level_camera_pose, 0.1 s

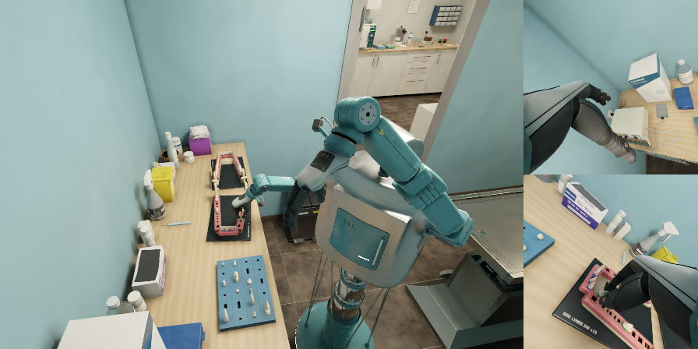R -110 979 1005, 1 100 0, -100 1 3, 2, tips 15 34 125, 16 57 126, 7 45 65. L 94 415 446, -5 100 -5, 68 8 72, 96, tips 15 12 123, 21 -106 124, 4 -106 125. Base. Camera 1108, 0 58 81, 100 1 0
R473745501501600500400501503002t500500500i500500500m500500500 L524604361495600495568508572096t500500500i500500500m500500500 B500500500

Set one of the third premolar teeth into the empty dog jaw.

R472748515500600500400500508000t501508498i502492498 L524604362
